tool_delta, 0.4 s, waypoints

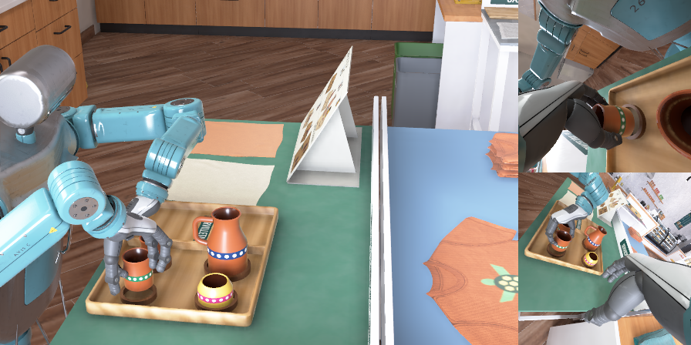R -205 652 992, -1 100 0, 62 0 78, 72, tips 15 3 124, 21 90 125, 4 90 125. L -253 788 1228, 18 94 -29, 85 0 53, 50, tips 14 -10 124, 22 -76 125, 4 -75 125. Base. Camera 866, 0 43 90, 100 1 0

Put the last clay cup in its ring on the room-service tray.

R500500500t500500500i500500500 L502498507500500500485t501475496i498516497m500510498 B500500500
